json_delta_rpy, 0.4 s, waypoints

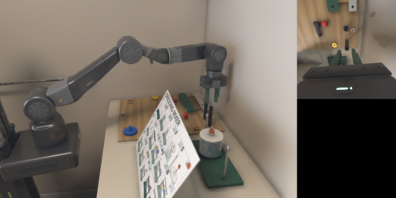R 814 -60 155, 0 -1 -100, 100 -9 0, 33. Base. Camera 333 -893 632, 19 88 -44, 97 -23 -5

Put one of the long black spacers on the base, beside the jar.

{"arm": {"position": {"x": 1.2, "y": -1.8, "z": -50.4}, "rotation": {"roll": 0.3, "pitch": 0.1, "yaw": 0.0}}, "base": {"forward": -0.2, "left": 0.0, "turn_left": 0.0}}
